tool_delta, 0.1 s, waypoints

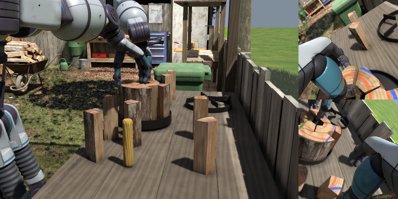R -71 229 1143, 0 100 0, 80 0 60, 89, tips 21 3 153, 30 112 155, 6 112 154. L -15 282 1470, 1 100 1, -6 1 -100, 43, tips 20 -26 153, 29 -92 154, 5 -87 155. Base. Camera 1344, 0 26 97, 100 1 0

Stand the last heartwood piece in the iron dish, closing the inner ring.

R501500500500500499501t500500500i500500500m500500500 L500500510500501502486t503466490i500524494m501514495 B500500500
